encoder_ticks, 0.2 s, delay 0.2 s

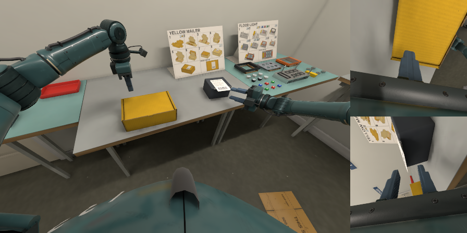R joints 88 46 -129 63 -133 -41 138, 661 -265 878, 67 72 -19, -14 -13 -98, 36. L joints 89 32 -78 68 85 -100 -35, 575 223 951, 1 -1 -100, -94 -34 0, 0. Torso joints 331. Base. Head 3 46. Camera 110 4 1261, 70 4 -72, 5 -100 0
3055,2573,579,2763,538,1579,3618,36,3061,2417,1164,2825,3014,908,1653,0,331,0,0,2048,2081,2568

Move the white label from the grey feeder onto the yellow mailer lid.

3034,2506,591,2692,555,1588,3638,32,3061,2417,1164,2826,3014,908,1653,0,331,0,0,2048,2080,2568
